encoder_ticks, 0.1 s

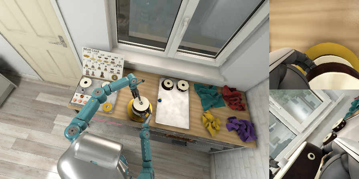R joints 33 12 -47 89 -37 -14 151, 586 58 117, 34 94 1, 94 -34 -1, 45, tips 14 6 124, 15 88 126, 6 44 72. L joints 93 22 -75 47 95 -93 95, 617 147 150, -27 -78 -56, -19 -53 83, 64, tips 15 -8 125, 24 -87 125, 6 -87 125. Torso joints 260. Base. Camera 142 -116 1263, 41 27 -87, 65 -76 7
2427,2181,1515,3063,1632,1884,3771,45,14,6,124,15,88,126,6,44,72,3102,2302,1200,2577,3130,987,3127,64,15,-8,125,24,-87,125,6,-87,125,260,0,0,2048

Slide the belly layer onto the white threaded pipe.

2492,2274,1424,3134,1785,1780,3688,45,16,6,125,15,87,126,6,44,72,3098,2305,1194,2592,3122,996,3136,64,15,-7,125,24,-86,125,6,-87,125,260,0,0,2048
